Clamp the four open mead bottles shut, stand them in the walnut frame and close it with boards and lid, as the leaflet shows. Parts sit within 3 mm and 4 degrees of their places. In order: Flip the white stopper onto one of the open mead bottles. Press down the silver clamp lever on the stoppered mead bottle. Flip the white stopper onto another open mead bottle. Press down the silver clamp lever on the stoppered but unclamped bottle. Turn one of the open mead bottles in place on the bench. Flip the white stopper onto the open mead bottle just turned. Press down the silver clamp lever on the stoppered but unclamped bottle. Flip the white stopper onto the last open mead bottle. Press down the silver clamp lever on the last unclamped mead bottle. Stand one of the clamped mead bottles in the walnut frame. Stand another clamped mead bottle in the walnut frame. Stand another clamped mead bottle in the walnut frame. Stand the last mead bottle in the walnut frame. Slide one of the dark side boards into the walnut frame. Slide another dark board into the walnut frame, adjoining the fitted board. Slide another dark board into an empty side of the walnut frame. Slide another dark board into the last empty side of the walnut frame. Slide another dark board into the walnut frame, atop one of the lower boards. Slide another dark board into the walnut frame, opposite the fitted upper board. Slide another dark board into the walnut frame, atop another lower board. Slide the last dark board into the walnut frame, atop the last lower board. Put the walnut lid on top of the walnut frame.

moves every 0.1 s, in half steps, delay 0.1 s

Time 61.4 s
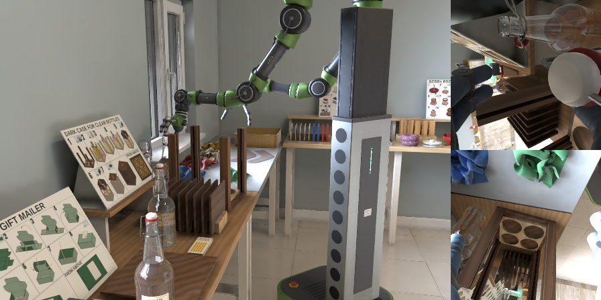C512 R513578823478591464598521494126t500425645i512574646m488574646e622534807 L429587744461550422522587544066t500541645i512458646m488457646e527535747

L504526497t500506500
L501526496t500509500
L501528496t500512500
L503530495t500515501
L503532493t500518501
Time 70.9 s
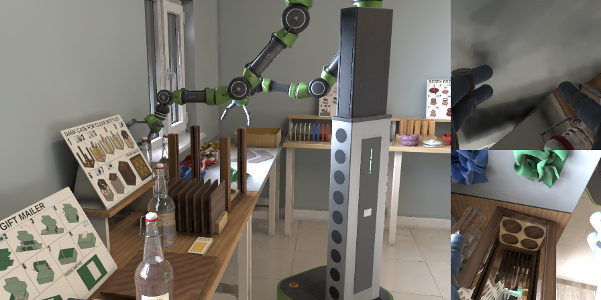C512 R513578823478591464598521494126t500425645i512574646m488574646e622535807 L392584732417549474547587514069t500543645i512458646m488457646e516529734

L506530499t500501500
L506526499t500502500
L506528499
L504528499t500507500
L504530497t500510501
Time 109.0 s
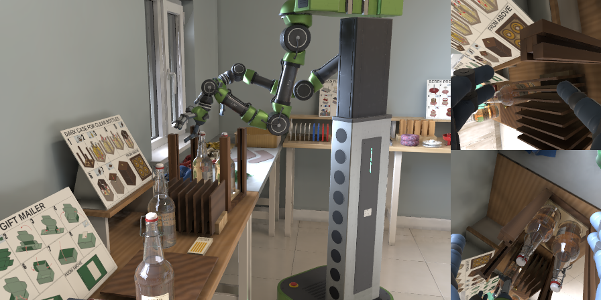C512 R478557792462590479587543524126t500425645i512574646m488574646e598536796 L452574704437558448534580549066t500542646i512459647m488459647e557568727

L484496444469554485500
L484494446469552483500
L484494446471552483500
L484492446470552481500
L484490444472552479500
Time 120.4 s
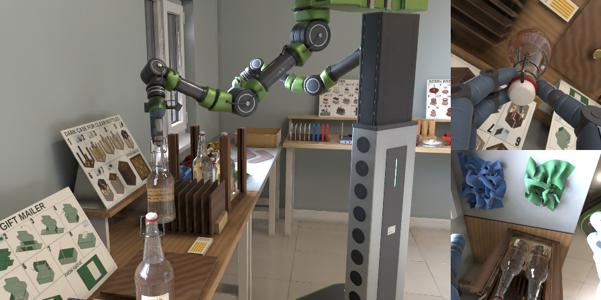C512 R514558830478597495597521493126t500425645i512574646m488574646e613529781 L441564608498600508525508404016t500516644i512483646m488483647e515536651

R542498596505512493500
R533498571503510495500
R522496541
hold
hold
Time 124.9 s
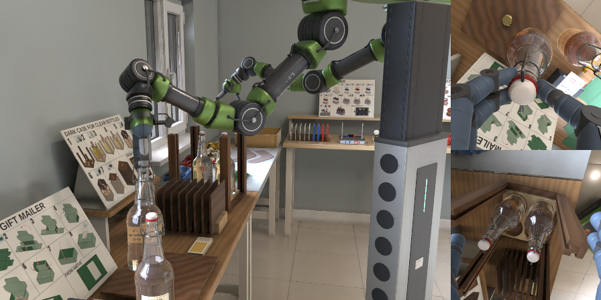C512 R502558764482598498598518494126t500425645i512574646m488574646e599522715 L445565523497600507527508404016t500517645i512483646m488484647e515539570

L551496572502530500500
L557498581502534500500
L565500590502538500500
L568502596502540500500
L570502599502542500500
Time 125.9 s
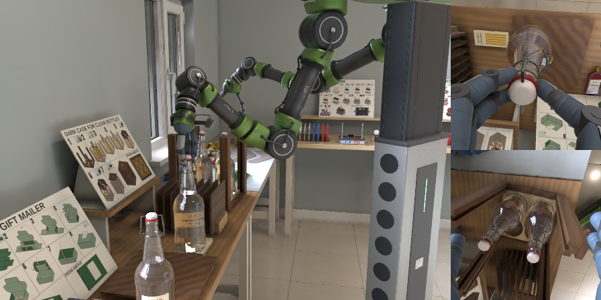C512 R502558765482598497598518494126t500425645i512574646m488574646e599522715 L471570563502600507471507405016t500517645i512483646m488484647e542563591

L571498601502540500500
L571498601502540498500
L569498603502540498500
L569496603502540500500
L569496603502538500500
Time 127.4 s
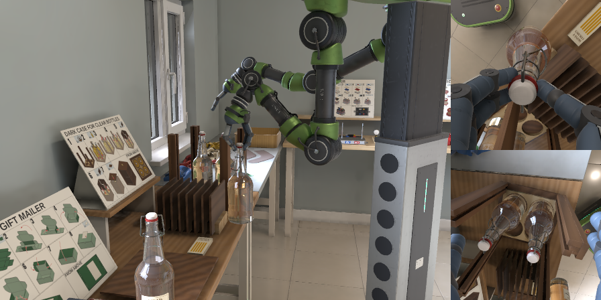C512 R502558765482598497598518494126t500425645i512574646m488574646e599521715 L513575637506600501406507467016t500517645i512484646m488484646e580570598

L547496616502538498500
L545494616502536498500
L543494618504534499500
L541492619504534499500
L538492613502532500500
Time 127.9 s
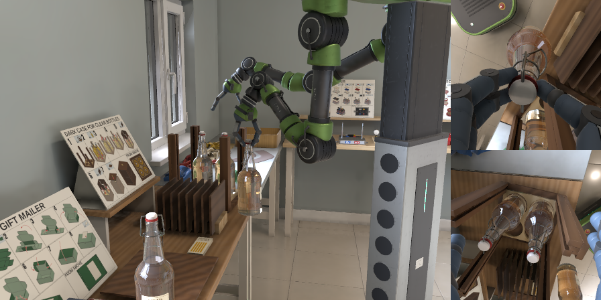C512 R502558765482598497598518494126t500425645i512574646m488574646e599521715 L521576660507600500401507492016t500517645i512484646m488484646e576570603

L526490579502522500500
L515490540
hold
L502488500
hold
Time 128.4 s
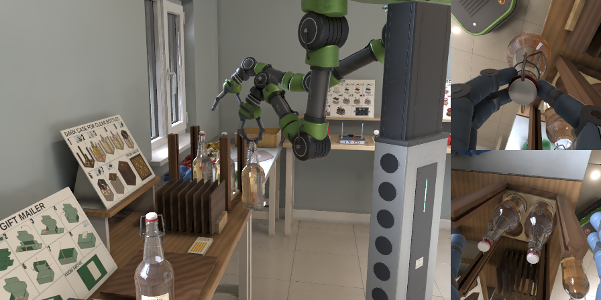C512 R502558765482598497598518494126t500425645i512574646m488574646e599522715 L525577673507600500400507505016t500517645i512483646m488484646e573570609

hold
hold
L500490502
L500490500
L500490498
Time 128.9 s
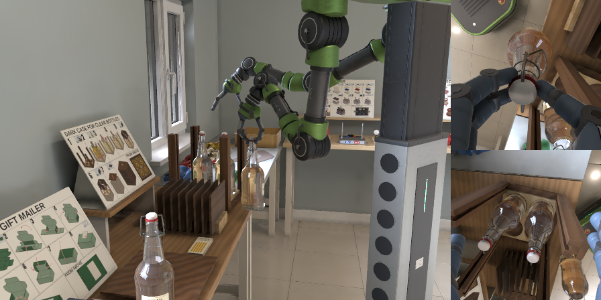C512 R502558765482598497598518494126t500425645i512574646m488574646e599522715 L524577673507600500400507505016t500517645i512484646m488484646e573569610

L501490496
hold
hold
hold
L514488542500512498500
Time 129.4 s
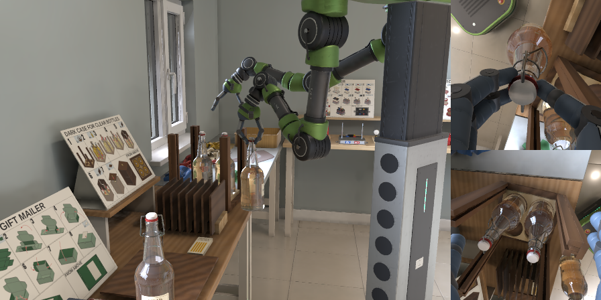C512 R502558765482598497598518494126t500425645i512574646m488574646e599522715 L524577672507600500400507504016t500517645i512484646m488484646e573569609

L523488581500524498500
L523488608500530500500
L515488607500530500500
L501488597502528500500
L489488585502524500500
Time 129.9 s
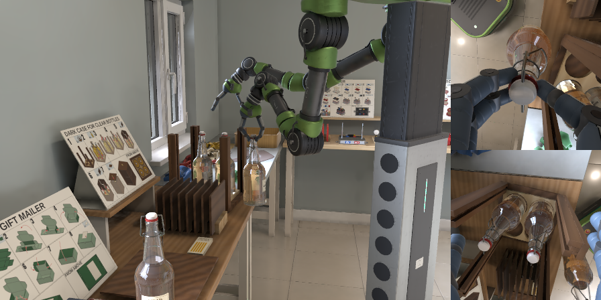C512 R502558765482598497598518494126t500425645i512574646m488574646e599522715 L527577693508600497403508524016t500517645i512483646m488484646e568567622

L474488572502520500500t500473486i500525487m500523489
L460486558500516500500t500471484i500522490
L445486544500510500500
L435486534500506500500
L428488527
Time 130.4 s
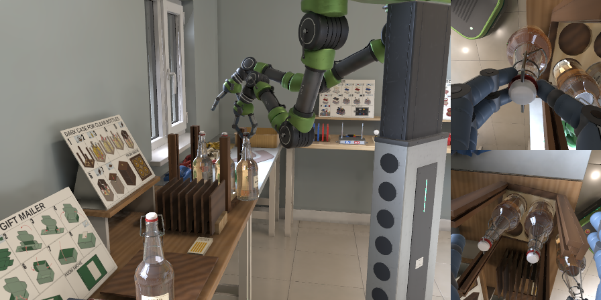C512 R502558765482598497598518494126t500425645i512574646m488574646e599522715 L517577706508600496407509535016t500516645i512483646m488484646e562563633

L425488522502502502500
L422488518
L421486514
L421486512
L425486511
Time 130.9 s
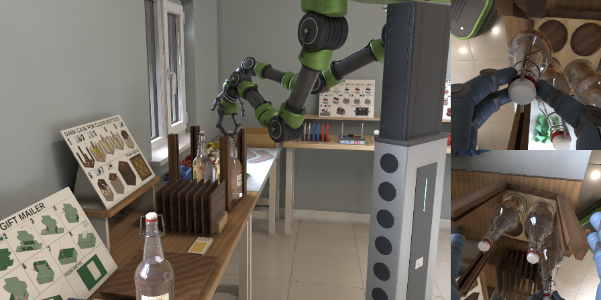C512 R502558765482598497598518494126t500425645i512574646m488574646e599522715 L501577710508600497407508536016t500516644i512483646m488484646e555559638

L425486511
L427486513
L429486515
L432486516
L434486518
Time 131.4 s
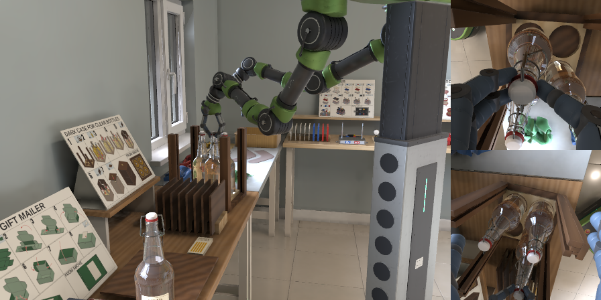C512 R502558765482598497598518494126t500425645i512574646m488574646e599522715 L482577714508600497407508536016t500516644i512483646m488484646e544552645

L436484519
L438484519
L442484518
L450488517
L458488516
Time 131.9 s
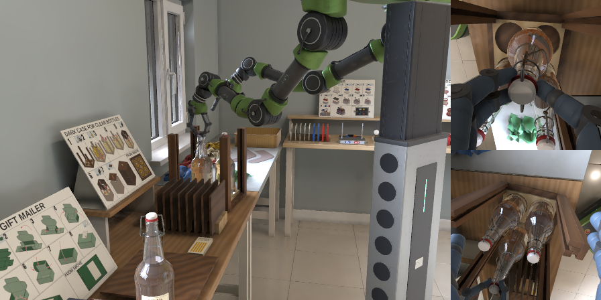C512 R502558765482598497598518494126t500425645i512574646m488574646e599522715 L469577718508600497407508536016t500516644i512483646m488484646e537545649

L468490512
L477488508
L485490505
L492490503
L498492500
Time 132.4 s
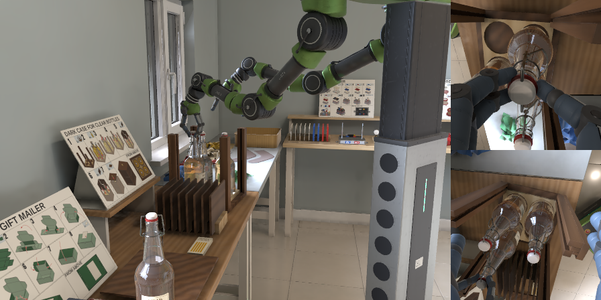C512 R502558765482598497598518494126t500425645i512574646m488574646e599522715 L461578720507600497407508536016t500516644i512483646m488484646e531539652

L502492500
hold
L504488499
hold
hold
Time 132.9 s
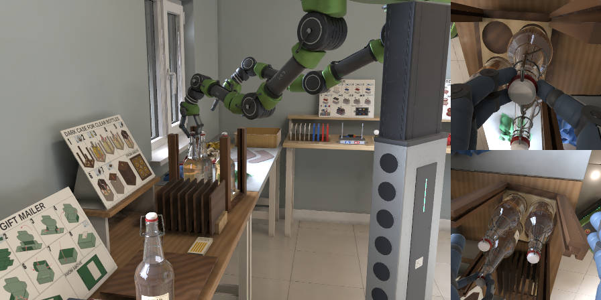C512 R502558765482598497598518494126t500425645i512574646m488574646e599522715 L461579721507600497407508536016t500516644i512483646m488484646e531539652

hold
hold
L508486497
L507484495
L507484495
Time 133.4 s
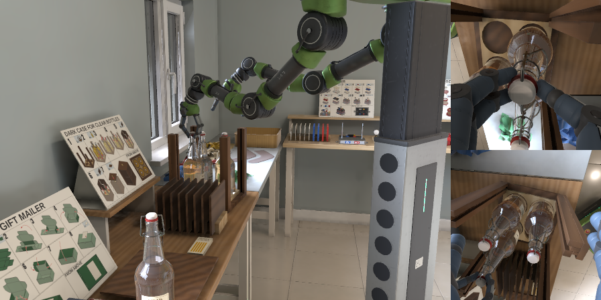C512 R502558765482598497598518494126t500425645i512574646m488574646e599522715 L461579720507600497407508536016t500516644i512483646m488484646e531539652

hold
hold
hold
hold
L504486497500502500500
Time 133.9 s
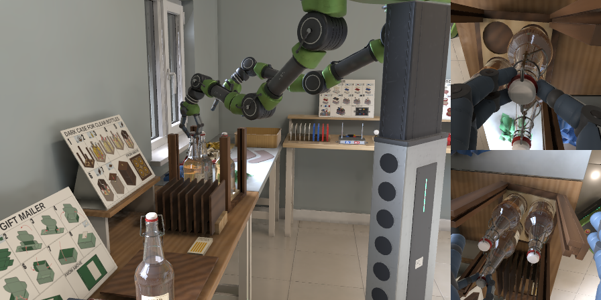C512 R502558765482598497598518494126t500425645i512574646m488574646e599522715 L461579720507600497407508536016t500516644i512483646m488484646e531540652

L504486497500504500500
L503488495500504500500
L503488495500504500500
L503488495500504500500
hold
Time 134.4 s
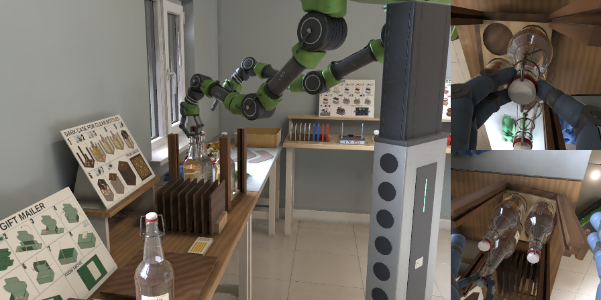C512 R502558765482598497598518494126t500425645i512574646m488574646e599522715 L461579720507600497408508538016t500516644i512483646m488484646e531540651

L504486497500504500500
L504486497
hold
hold
L504490497
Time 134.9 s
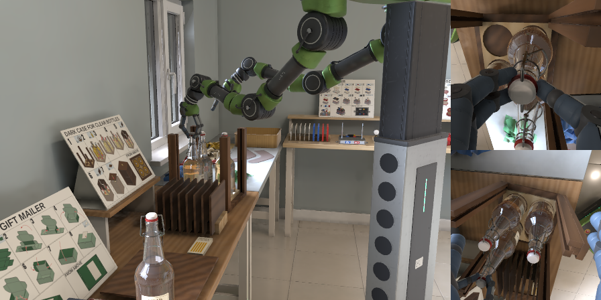C512 R502558765482598497598518494126t500425645i512574646m488574646e599522715 L461579719507600497409508540016t500516644i512483646m488484646e531540651

L504494497
L506496497
L506496499
L506496499
L504496499
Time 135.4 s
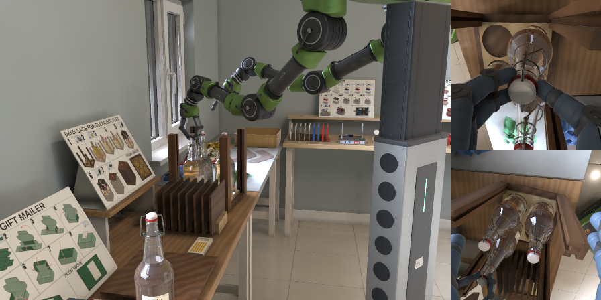C512 R502558765482598497598518494126t500425645i512574646m488574646e599522715 L461581719507600496409508540016t500516644i512483646m488484646e531540651

L504496497
L504496497
L506496497
L506494497
L506494497
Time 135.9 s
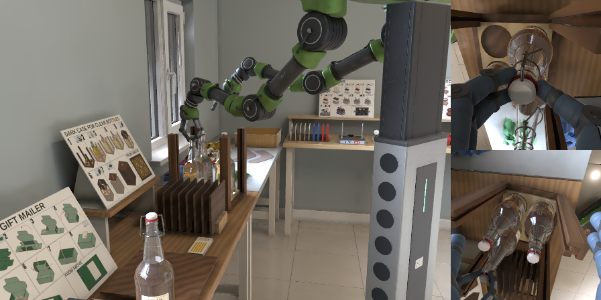C512 R502558765482598497598518494126t500425645i512574646m488574646e599522715 L461583719507600497409508540016t500516644i512483646m488484646e532541650

L504494499
hold
L504494499
hold
hold
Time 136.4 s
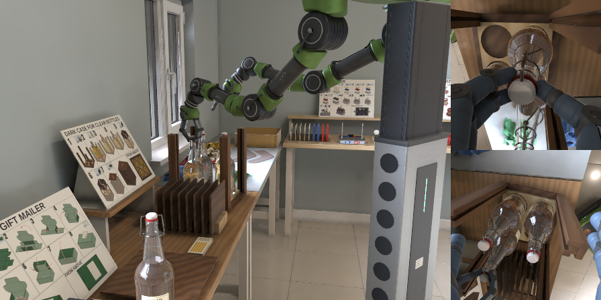C512 R502558765482598497598518494126t500425645i512574646m488574646e599522715 L461583719507600497409508540016t500516644i512483646m488484646e531541651

L504504497t500485494i500512496m500512496
Lt500501500i500501500m500501500
Lt500502500i500499500m500499500
Lt500503500i500498500m500498500
Lt500503500i500497500m500497500
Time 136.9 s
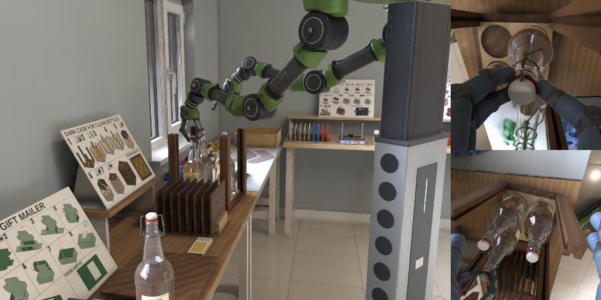C512 R503558765482598497598518494126t500425645i512574646m488574646e599522715 L461584719507600497409508540021t500519644i512480647m488482647e531541651

Lt500508501i500493500m500491500
Lt500514500i500486499m500484499
Lt500511500m500485499
Li500493500m500493500
Li500499500m500499500
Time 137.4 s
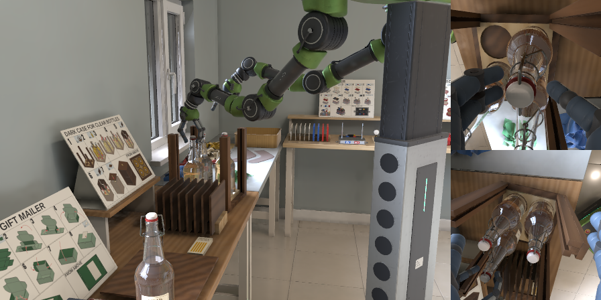C512 R502558765482598497598518494126t500425645i512574646m488574646e599522715 L461584719507600497409508540049t500532645i512467646m488466646e531541651

L504490499
L502480500t500501501
L502470500m500501500
L502464500
L504462499
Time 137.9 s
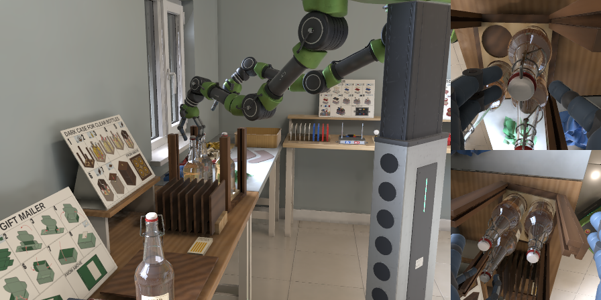C512 R502558765482598497598518494126t500425645i512574646m488574646e599522715 L461580719507600497409508540049t500533646i512468646m488467646e531540651

L504462499
L504468499
hold
hold
hold
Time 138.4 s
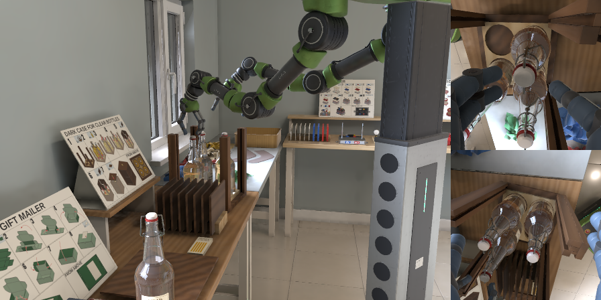C512 R502558765482598497598518494126t500425645i512574646m488574646e599522715 L461575719507600497409508540049t500533646i512468646m488468646e530539652

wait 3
L502498498
L502500498
hold
L502498500
hold
hold
L504508499500494502500t500495500i500504500m500504500
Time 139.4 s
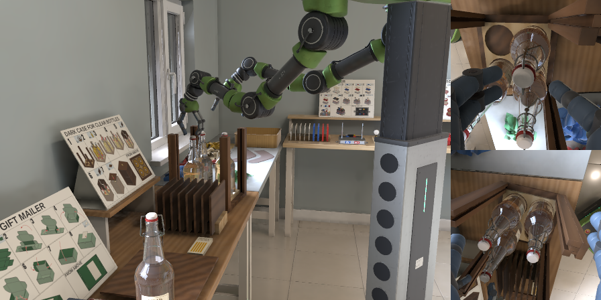C512 R502558765482598497598518494126t500425645i512574646m488574646e599522715 L461575719507600497409508540049t500533646i512468646m488468646e530539652

L506518497500490502500i500505500m500505500
L506528497500490502500t500495500
L504530497t500494500i500505500m500505500
L504530499500496500500t500494500i500505500m500505500
L504528499t500494500
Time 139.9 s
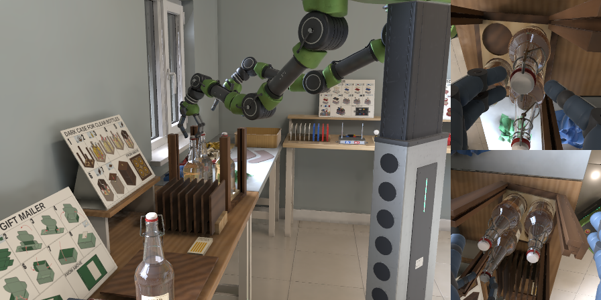C512 R502558765482598497598518494126t500425645i512574646m488574646e599522715 L461580719507600497407507535036t500526646i512473646m488474646e531540651

L502518500t500494500i500505500m500505500
Lt500494500i500504500m500504500
Lt500494500i500504500m500504500
Lt500494500i500501500m500505500
Lt500497500i500499500m500499500
